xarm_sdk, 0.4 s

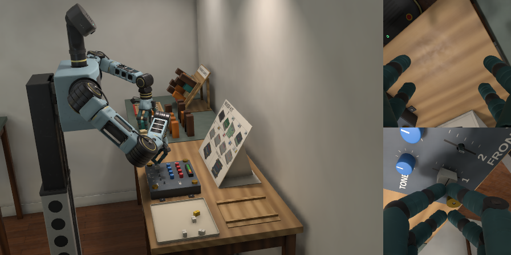R 327 38 86, -16 30 -94, -91 -42 2, 0, tips 18 -9 131, 19 6 131, -19 8 131, -19 -8 131. L 329 333 156, 0 0 -100, 60 80 0, 80, tips 19 48 131, 19 -48 131, -19 -47 131, -19 47 131. Base. Camera 181 -1826 902, 16 93 -34, 98 -18 -4
right.set_servo_cartesian([327.2, 38.4, 85.5, 178.8, 19.7, -65.9])
right.set_gripper_position(0)
right.move_thumb(18.3, -8.5, 130.6)
right.move_index(18.6, 6.5, 131.1)
right.move_middle(-18.6, 8.0, 130.7)
right.move_ring(-18.6, -8.0, 130.8)
left.set_servo_cartesian([328.8, 333.2, 155.9, -179.9, 0.2, 143.4])
left.set_gripper_position(610)
left.move_thumb(18.7, 48.0, 131.1)
left.move_index(18.6, -48.3, 131.1)
left.move_middle(-18.6, -47.4, 131.0)
left.move_ring(-18.6, 47.4, 131.1)
base.move(0.0, 0.0, 0.0)

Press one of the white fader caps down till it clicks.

right.set_servo_cartesian([328.1, 39.4, 77.0, 178.7, 19.7, -68.8])
right.move_thumb(18.2, -4.2, 130.1)
right.move_index(18.6, -0.6, 128.7)
right.move_middle(-18.6, 1.9, 129.2)
right.move_ring(-18.6, -1.0, 129.3)
left.set_servo_cartesian([329.0, 333.4, 155.7, -180.0, 0.2, 143.4])
left.set_gripper_position(611)
left.move_thumb(18.7, 48.3, 131.1)
left.move_index(18.6, -48.0, 130.7)
left.move_middle(-18.6, -47.8, 131.0)
left.move_ring(-18.6, 47.8, 131.1)
base.move(0.1, -0.1, 0.0)
